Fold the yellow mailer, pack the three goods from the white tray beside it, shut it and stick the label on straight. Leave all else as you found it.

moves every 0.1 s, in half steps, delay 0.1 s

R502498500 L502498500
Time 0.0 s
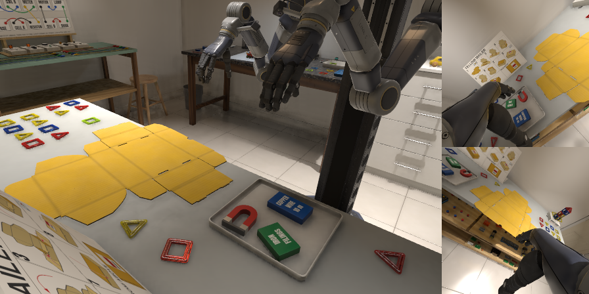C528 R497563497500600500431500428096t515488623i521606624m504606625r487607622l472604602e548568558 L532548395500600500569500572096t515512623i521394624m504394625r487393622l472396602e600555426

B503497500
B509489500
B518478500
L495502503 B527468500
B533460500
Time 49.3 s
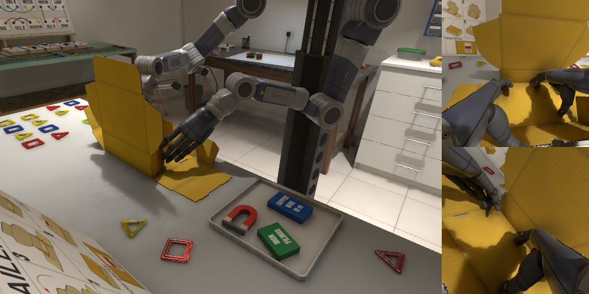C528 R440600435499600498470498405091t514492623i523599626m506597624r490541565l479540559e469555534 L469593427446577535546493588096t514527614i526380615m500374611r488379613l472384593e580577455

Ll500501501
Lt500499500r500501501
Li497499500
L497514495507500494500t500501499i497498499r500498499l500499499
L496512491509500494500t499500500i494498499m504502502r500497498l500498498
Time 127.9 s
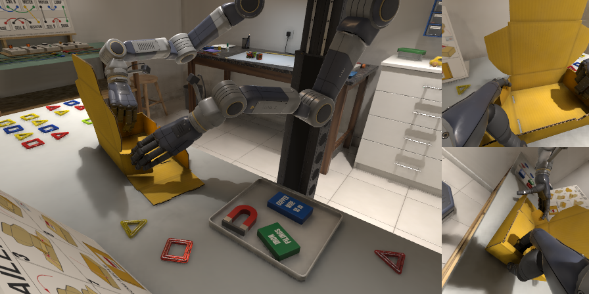C528 R426595453483598493559505419006t515531624i523552625m507552625r490542559l478540554e462546536 L460593412459581542574503567096t515531612i523375612m504373612r487375610l471381590e568571444

R500504502t500504500m500499500
R500506502t500499500i500500499m500501500 Li477489486
R500506502t500498500i500502500m500501500
Rt500497500i500503500m500503500
Rt500496499i500504500m500504499 Li477490487
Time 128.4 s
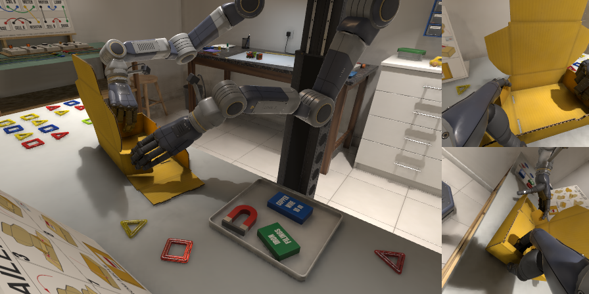C528 R426595454483598493559505419008t515530625i523553625m507553626r490542559l478540554e462546536 L460593412459581542574503567096t515530613i523376612m503373612r487375610l471381590e568571444

Ri500508500m500510499r500500502l500500502
Rt500500499i500508500m500510499r500500504l500499504
Rt500504500i500507500m500507500r500500506 Lt500500499
R500504502m500501500r500500506l501499503
Ri501502500r500499505l501499502 L506516507
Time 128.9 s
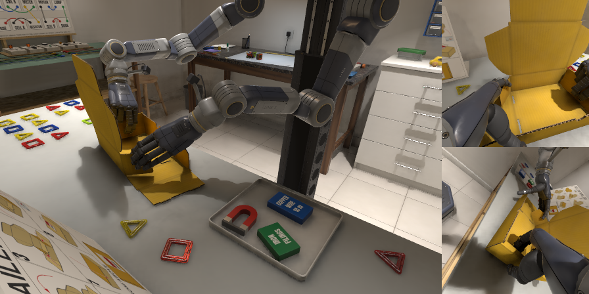C528 R425595454483598493559505419021t515528624i523563625m507564625r490542560l478540557e462546536 L460593412459581542574503567096t515530612i523376612m503373612r487375610l471381590e568571444

R500506502502500498500r500499506l501500502 L508518508
Rt501504499i500499500 L508518510t500500501i477490488
Rt501508498i499496499m499498499r500500502l500501499 L508518510t500501500
Rt501510498i499495499m499496499r500501498l501500497 L508520508i477491488
Rt501509498l501500497 L508520508t500501499
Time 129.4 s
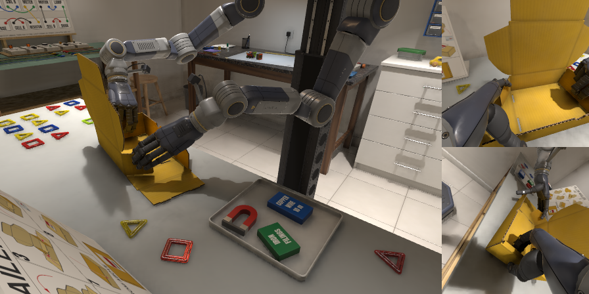C528 R425594454483598493559504419018t515532624i524564625m507564625r490541562l479539559e462546537 L461593413459581542574503567096t515531612i523376612m504373612r487375610l471381590e569571445

Rr500501498l501501498
Rr500501498l501500498 Lt499501499i477491488
Rt500507498i500499500m501500500r500501498l500500498
R500504500t500505499i500501500r500500498l500500498
Rt500504499m500501500l500500498
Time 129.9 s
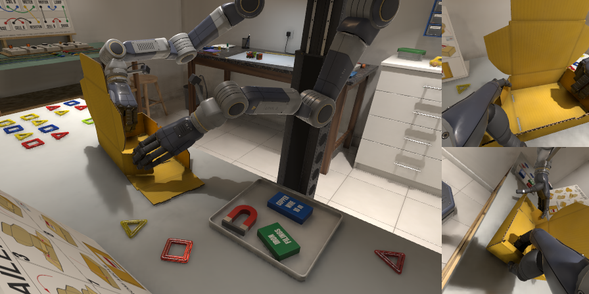C528 R425595454483598494559505419013t515533624i523561625m506561624r490543558l479540555e462546536 L461593413459581542574503567096t515533610i523376613m504373612r487375610l471381590e569571445

Rt500502499l500501499
Rt501507498i500498499m499498499r500499501
Rt501513496i499495499m500495498l500501499 L508518508509500494500
Rt501515495i499494498r499500500 Li477491489
R502502500r499500499l500501498
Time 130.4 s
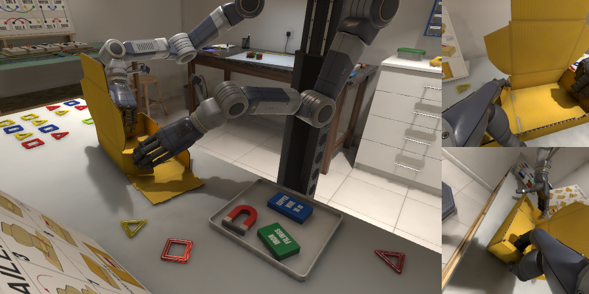C528 R425595454484598494559505419013t515534623i523561624m506561624r490543557l478541553e462546536 L461593413458581541574504567096t514533610i523376613m504373612r487375610l471381590e570572445

Rt501515495i500496499m500497499 L508518506i477492489
Ri500498500
Lt500501500
R502506500r500500499 Lt500501499
R502510500
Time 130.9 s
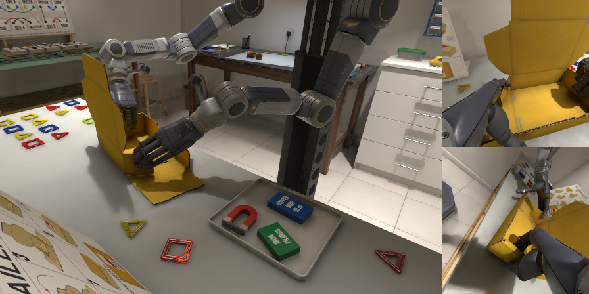C528 R425595454483598494559505420008t515535623i523558624m506558623r489544556l478542551e462546536 L461593413458581541574504567096t514533610i523377613m504373612r487375610l471381590e570572445

R502514500 Lt501498502
R502516500 L506518507t501497503
R502520502t500514495m500499500
Lt500498501
R502520502t502514495i500498499m500498499
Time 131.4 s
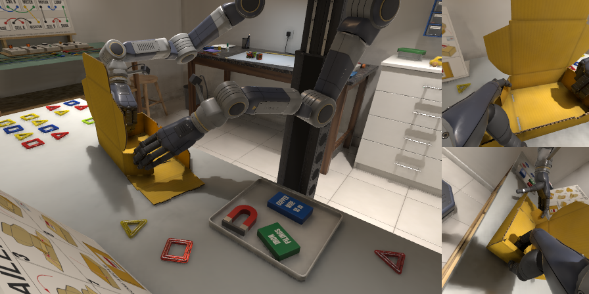C528 R425595454482598493559505420008t515535623i523558624m506558623r489544556l478542551e462546536 L461593413458581541574504567096t515531612i523377613m504373612r487375610l471381590e569571445

hold
hold
Li477492489
Rt502518494i499497499m499497499
R502520502502502498500t503526489i499493497m499494497
R502520502502502500500t503527489i499492497m499493497
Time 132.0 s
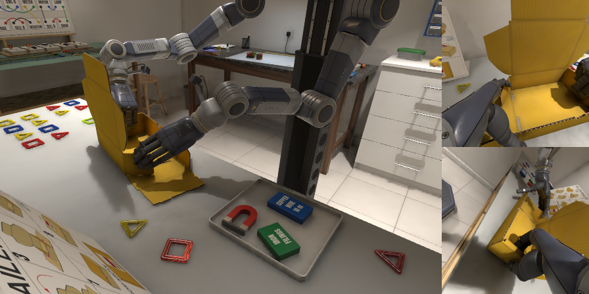C528 R425595454482598494559506420007t515535623i523556623m506556622r489544555l478542551e462546536 L461593413458581541574504567096t515530612i523377613m504373612r487375610l471381590e569571445

R502520502504502499500t503528488i499493497m500493497
Ri499493498
hold
hold
hold
Rt503524490i499495498m499495498 L506520507507500496500
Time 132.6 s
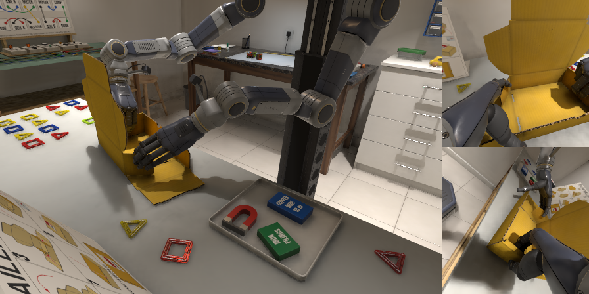C528 R425596454480598496559508419004t515536623i523555623m506555622r489544555l478542551e462546536 L461593413458581541574504567096t515530612i523377613m504373612r487375610l471381590e569571445

Rt502518493i499498499m500498499 L506520507507498496500
R502520502499500496500t501514496i499500500m500500501 L504520507507498496500
R502520502499500494500t501511497i500501500m500501501 L504520507507498496500
R500524502499502494500t501509498i501502501m500502501 Lt499499500
R501528504t501508498i501502501m500502501
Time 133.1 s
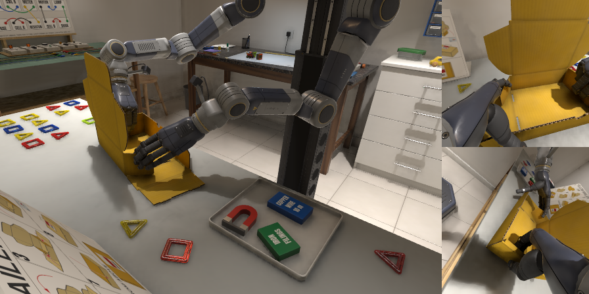C528 R425596454481598495559507420006t515535624i522556623m506556623r489544555l478542551e462546536 L461594414456581539572506569096t515530612i523377613m504373612r487375610l471381590e570572446

R501530504499500494500t501507498i500502501m500502501
R499532506499500494500i500502500
Rt500507498m500502500r500499502 Lt500499501
Rt500507498i500501500 Li477492488
R500530508r500499503l501500501 Lt500501500
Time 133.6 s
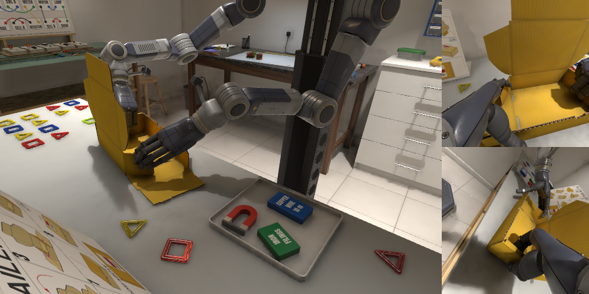C528 R425596453481598493559506420012t515532624i523559624m506559624r489543554l478542551e462547536 L461594414456581539573506569096t515530612i523377613m504373612r487375610l471381590e570572446

Ri500501501
R498502500500500500500r500499504l501499502 L498502500500500500500i477490488
hold
Rt500506499 Lm514535506
Li478488488
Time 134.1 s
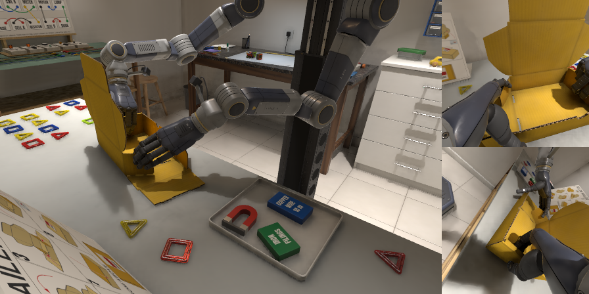C528 R424596453480598493560506420012t516533624i523560625m506560624r490543556l478541552e462547536 L461594413456582537572508569096t515531612i522379613m503374613r487375610l471381590e571572446

hold
Lt499500499i478488487
hold
hold
Li478488486
hold
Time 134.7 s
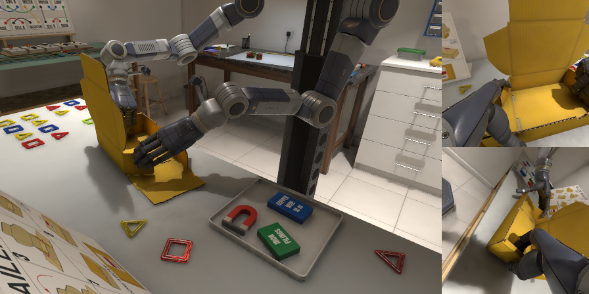C528 R424596453480598492559506420012t516533624i523560625m506560624r490543556l478541553e463547536 L461594413456582537572508569096t514532610i522378614m503374613r487375610l471381590e571572446

R502514502501500496500r500499502 L505508505510502498500t500500501
R501526506500502490500 L510516508516502496500i478487486
R502530508 L510520508517502494500t501500500
R500530508503500493500 L508520506i477488486
Lt501499501i476489486
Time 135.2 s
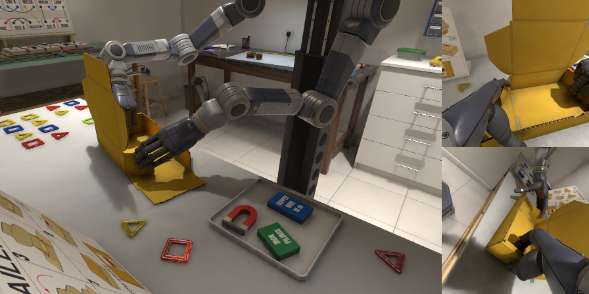C528 R425596453483598491559503419013t515532625i523560625m506560624r489543555l478541553e463547536 L462593414456580541573504569096t514532611i523376613m504372612r487375610l471381590e571572446

Rt500507498 Lt500498501
R500530508l501500501 Lt500498501
Lt500499501
Li476490487
R500530508
hold
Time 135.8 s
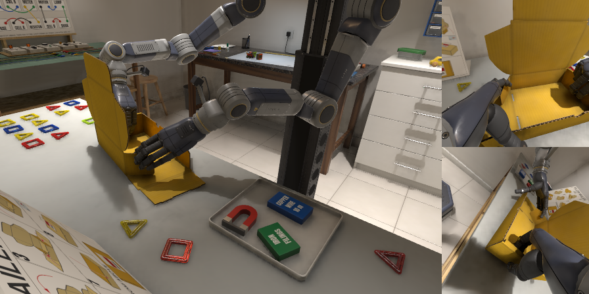C528 R425596453483598491560503420014t515531625i523560625m506560624r489543555l478541553e462547535 L462594414456580541573505568096t515530612i524376613m505372612r487375610l471381590e571572446

hold
hold
Li476490487
Lm512536507
hold
hold
hold
hold
Li476490488
hold
hold
hold
hold
Li476491488
hold
hold
hold
Lm511536507
hold
hold
hold
hold
hold
hold
hold
hold
Li476491489
hold
hold
hold
hold
hold
hold
hold
Li476492489m510535508
hold
hold
hold
hold
hold
Li476492489
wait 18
Lm509535508
hold
hold
Lm509535507
hold
hold
hold
hold
hold
hold
hold
hold
hold
Li476492488
hold
hold
hold
hold
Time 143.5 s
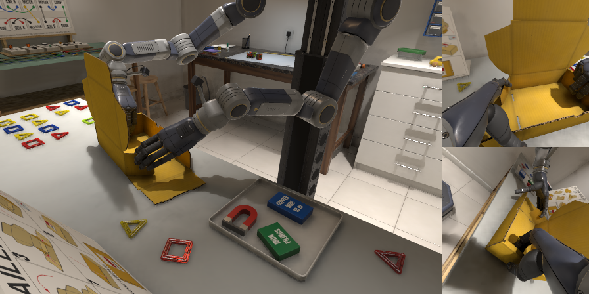C528 R425596453483598491560503420014t515531624i523560625m506560624r489543555l478541553e462547535 L462594414456580541573505568096t515530613i523378613m504372612r487375610l471381590e571572446

hold
Li476490489
hold
hold
hold
hold
hold
hold
hold
hold
hold
hold
Li476492489
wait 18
Li476492489
hold
hold
hold
hold
hold
hold
hold
hold
hold
hold
hold
hold
hold
hold
hold
Lm508535508
hold
hold
hold
hold
hold
hold
hold
hold
hold
hold
hold
hold
hold
hold
Li476491489
hold
hold
hold
hold
Lm509535508
hold
Li476492489
hold
Li476493489
hold
hold
hold
hold
hold
hold
Lm509535507
Li476491488
R500528508r500500502
R504520509503498495500t500505499i500501500m500501501l500500502 L498516502
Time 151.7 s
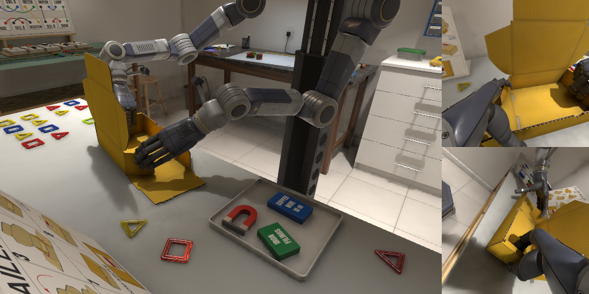C528 R425596453483598492560503420014t515531624i523560625m506560624r489543555l478541553e462547535 L462594414456580541573505568096t515530613i523377613m504372612r487375610l471381590e571572446

R507508511503496495500t500500499i501504500m500504501r500499506l500500503 L496512499
R507484511501496494500t500496500i501506500m500507501r501497510l500499503 Li477490488
R504458507497500497500t501495500
R500436500494500499500i500503500r500499507l501500502e490482512 Li477489488
R501430494492502500500t500495500i500504500m500504500r500500504l501500502e488478511 Lm510533507
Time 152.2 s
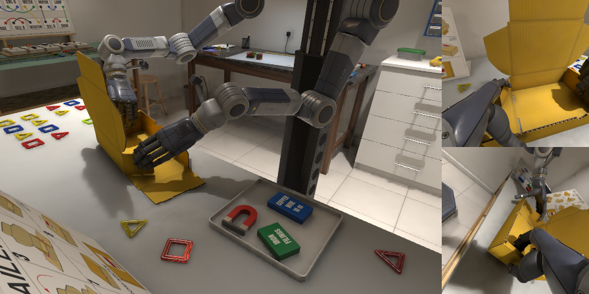C528 R425590455485598491562502421023t515528624i524566625m506566625r490540564l478540556e462546536 L461593413456580541572505569096t515530612i522378613m503374612r487375610l471381590e570572446

R505450485495522495500t500489500i500512500m500511500r500500501 Li478489488
R509476477500544490500t500482500i500519500m500518500l500500501
R512490473504554489500l500500501 Lm511533507
R514494470504556489500t500490500i500509500
R515496468502558489500
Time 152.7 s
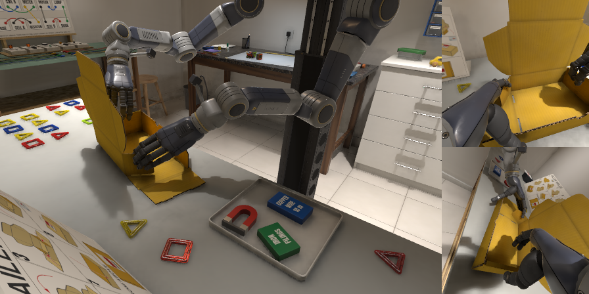C528 R427580450489599494532498405059t515510624i524584625m506584625r490540566l478540559e462545539 L461593413456580541572505569096t515530612i522377613m503374612r487375610l471381590e570572446

R515496468504558489500l500499501e503506497 Lt500499499
R514496470504558489500
R512500473504556489500
R513508475502552489500 Lt500499501
R511520477502544491500
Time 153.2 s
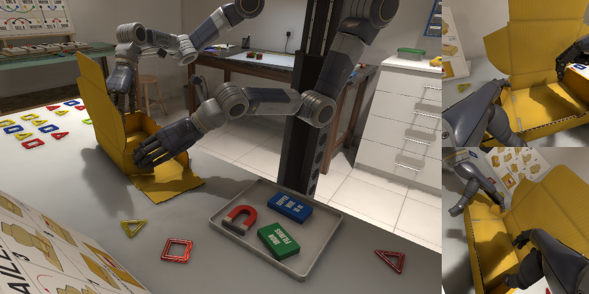C528 R431580442498600501478501402063t515508624i524586625m506585625r490540566l478539560e463548537 L461593413456580541572505569096t515531610i522377613m503374612r487375610l471381590e570572446

R509544486501526496500 Lm512533507
R505566493 Lt499498501
R503570497e516520500
R504562499 Lt499499500
R502550502 Lt499500500
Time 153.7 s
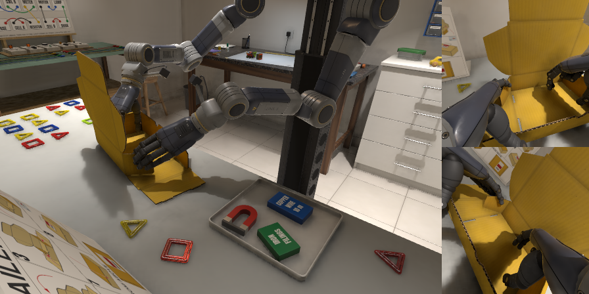C528 R433594439502600502463502407063t515508624i524586625m506585625r490540566l478539560e467553534 L461593413456580541572505569096t515530612i522377613m503374612r487375610l471381590e570572446

R500538500500500500500 L501514506t499501499
R502534500 L501504506t499501499
R502536502m500502501 L503492503t499501499m512534507
R503536503 L503476503
R503536505m500505502 L503462503t501499501m513534507
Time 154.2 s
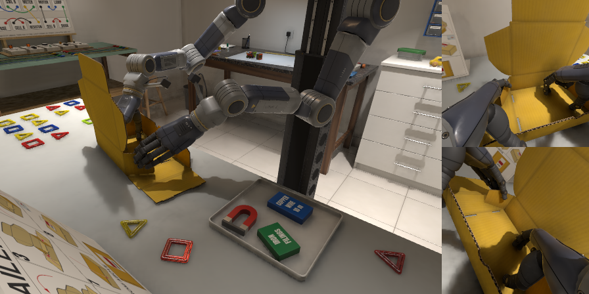C528 R432600438501600500463500407061t514506624i524583625m506582624r490540566l478539560e470556534 L461592414459580543573501568096t514532610i521378614m502374612r487375610l471381590e569571445

Rt501503500i499505501 L507446503t501499502i480488486
Rt502505500i498507501m500507502 L513430501m516532505
Rt503506500i498508501m500509502 L525416503i483485485m519532505
Rt503507501i498507501m500508502 L538436504i495498497m507502500
Rm500508502 L523466501i502509507m501477496
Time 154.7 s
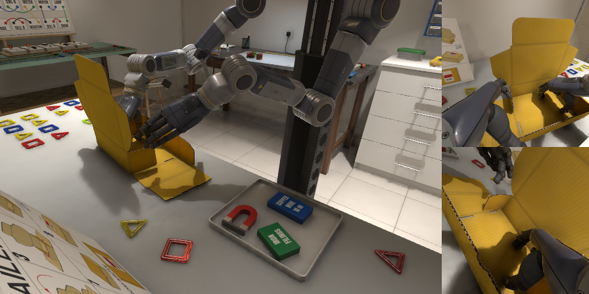C528 R433600438501600499464499407063t513506624i525584625m506584624r490540566l478539560e470556534 L467577416459579544573500568096t515531612i512363601m509407620r487376610l471381590e568571444

Rt504506501 L505492497i505514512m496471495
Rt504506501i498506500 L497502497i504513511m498476494
Rm500508502 Li503507505m498488496
Rt505507501i497506500 Li503503502m499494498
hold
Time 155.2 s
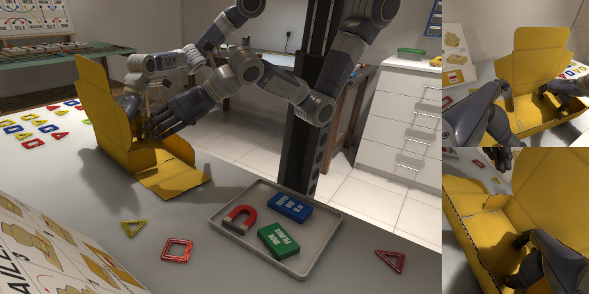C528 R433600438501600499464500407063t513507624i524585626m507584625r490540566l478539560e470556534 L469574416458579545573500568096t515531612i519376612m505378615r487376610l471381590e569571445

L495504495m499499499
R498538502t503505500i500501500m500502501 L492504494
Rt502508500i500497500m500498500r500500498l501501498
Rt502513500i500494500m499495500r500500497
Ri500495500m499496500l501501497
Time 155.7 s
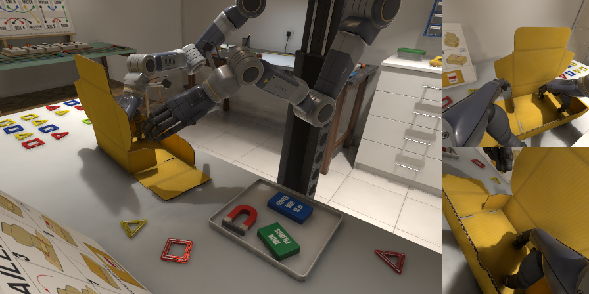C528 R433600438501600499464500407064t514505624i524585625m507583625r490540565l479539559e470556534 L468574415458579545573500568096t515531612i521377612m504376614r487376610l471381590e568571444

Rt502513500i500496500m499498500r500500497
Rt502513500i500497500r500500497l500500498 Lt500499500i500501501
Rr500500497l500500498 Lt500497503i499504504m500512503r500505502
Rr500500497l500500498 Lt503491506i497510508m500549500r500531507l501514510
Rr500500497l500501498 Lt500486509i495515510m501572477r501573488l504550514
Lt500485508i495514508m502563462r502576460l507575490
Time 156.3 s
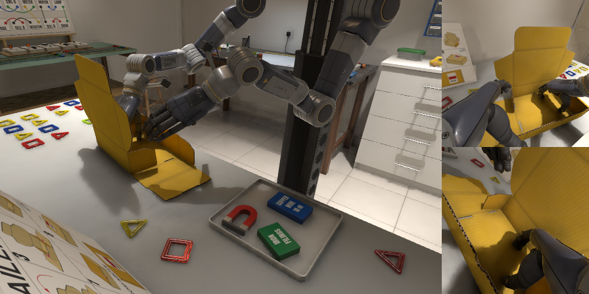C528 R433600438501600500463500407063t514505624i524584625m506581624r490540560l479540555e470556534 L468574415458579545573500568096t515527615i520380616m504393617r487385613l472384593e568571444

Rr500501497l500501498 Lr502549451l506564459
Li499504502m501509483r502514467l503530458
Lm500502493r501502492l501505476
Rr499501499l500501498 Lm500501494r501500498l500499492
Rt501511500i499498501m500500501 L498502500496502501500t500493502i500506502m500501496r500500497l501499496
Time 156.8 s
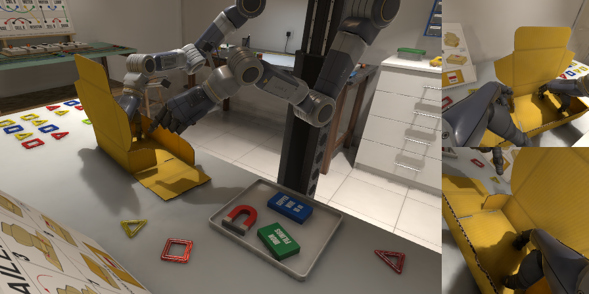C528 R433600438501600500463500407063t514505624i524584625m506581624r490541557l478541552e470556534 L468574415458579545573500568072t515513623i515395624m506455578r490460569l478462564e568571444

Rt501510500m500501501r499502499l500500499 L502504502489508505500t500488502i500515502
Rt501509500i499499501r500501501l501499501 L505506503483514506500t500489501i500516499r500500498
Rt501508500 L505506503480516504500t500490499i500511496
Rt501506500m500502501r500499502l501499502 L505506503479518505500t500491495i500509487
Rt501505500r500499503l500499503 L505506503479518507500t500490489i501510484
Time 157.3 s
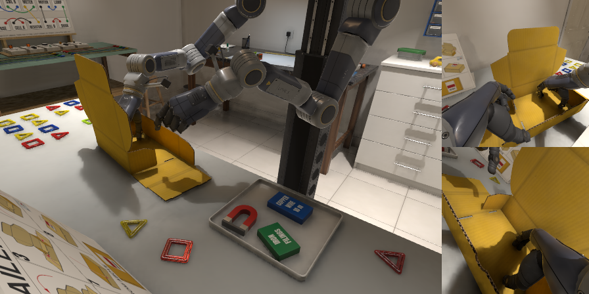C528 R433600438501600499463500407063t514505624i524584625m506582625r490543557l479541552e470556534 L470575416459583539579510561050t515500625i515412624m506456574r490460566l479461560e571572445

Ri499500500m500503501r500499503 L507506505479516507500t500488484i500504492
Rt501505500r500499503l500499503 L507506505481516506500t500493489i501503494
Ri500501500r500499503 L505506503481516506500t500495492
Rl501500502 L505506503479516505500t499498500i500504498m500500499l500500499
Rr500500502l501500502 L505506503479516505500t500500499i500501499m501500500l500501500
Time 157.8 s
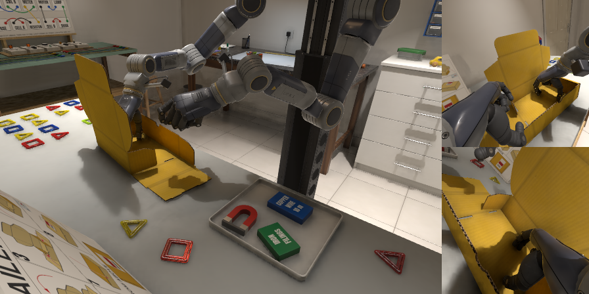C528 R433600438501600499463499407063t514505624i524584625m506581624r490541561l478540556e470556534 L472576417459587528586526544031t516485609i516422609m506456574r490460566l479461560e576574446

L507508503481516506500t500498499i500502499m500500499l500500499
Rt501504501r500500501 L507508505481516506500t501494498i501505498m500500497r500500497l500500498
Rr500500501l500500501 L505506503479516507500t501500499i500499500m500500501r499500500l501500500
L503508503479516505500t500502499m500500501r500500501l500500501
Rm500504501 L503508503480516504500
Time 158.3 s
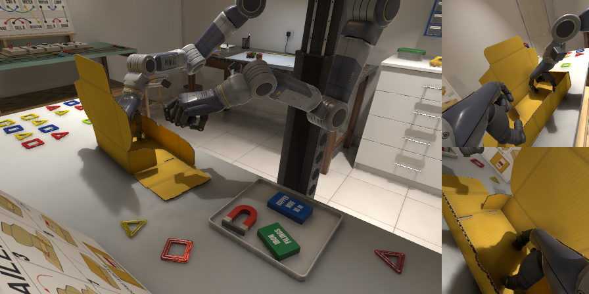C528 R433600438501600499463500407063t514505624i524584625m507582624r490541564l479539558e470556534 L474577418457589516589539523024t516481607i517426607m506456572r490460564l479461558e580576447

Rt501504500 L503508503481516506500
L502510502481516506500
L504516501482514504500
Rr500500501 L504534499488510503500
L497548497494508501500
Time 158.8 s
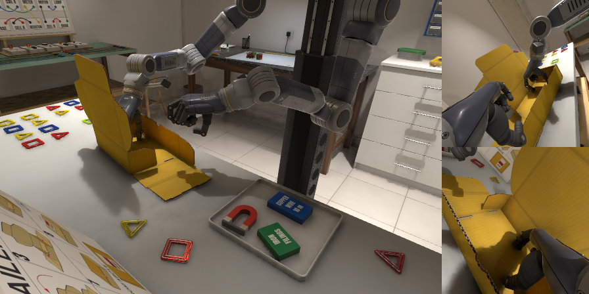C528 R433600438501600499463500407063t514505624i524584625m507582624r490541564l479539558e470556534 L476579418454589506589546501029t516484607i516422608m506456574r490460566l478461560e584576447

L485550487498510502500
L471542480502516500500
L455522475506526499500
L448506477506534501500
L448500487506536501500
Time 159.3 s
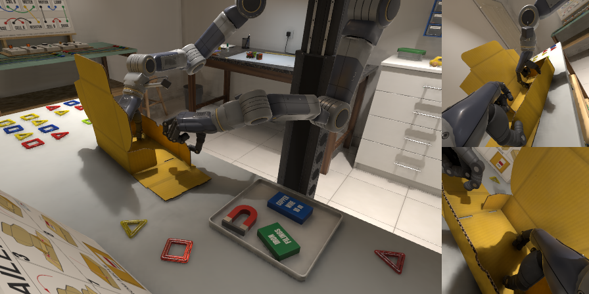C528 R433600438501600499463500407063t514505624i524585625m507582624r490541565l479539558e470556534 L471590415455588512588546488029t516484607i516422608m506456574r490460566l478461560e579574442

L451500499508536498500
L449500511507536496500
L450498526508532498500
L453500539508524498500
L462502548507516496500
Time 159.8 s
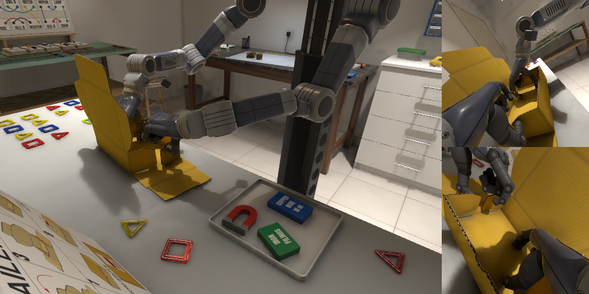C528 R433600438501600499463500407063t514505624i524584625m507582624r490541565l479539558e470556534 L457589417463587533579548462030t516484607i516422608m506456574r490460566l478461560e559560428

L473502555507510494500t500499500
L486502556507506494500
L500504553507504496500
L505504542505502497500
L503502522
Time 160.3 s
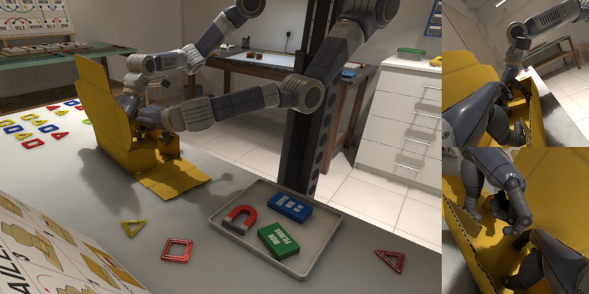C528 R433600438501600499463500407063t514505624i524584625m507581624r490541565l479539558e470556534 L452589432470586542577548457029t515483607i516422608m506456574r490460566l478461560e553557431

L498500492498498502500t501501500
L494500454491492506500
L498494429485486507500
L516480427483482508500
L531470436485482505500
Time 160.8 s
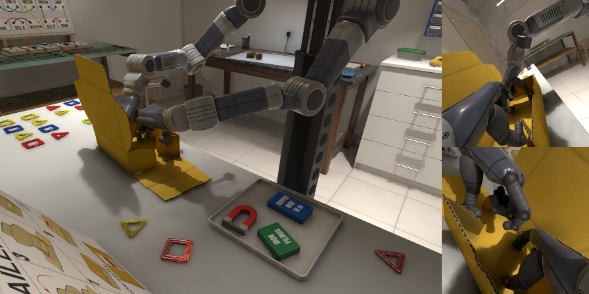C528 R433600438501600499463500407063t514505624i524584625m507581624r490541565l479539558e470556534 L452588426465587535578548459029t516484607i516422608m506456574r490460566l478461560e555558430

L541464446484486502500
L550468450483488496500
L557492444478490486500
L562512439474492477500
L566520436472494476500
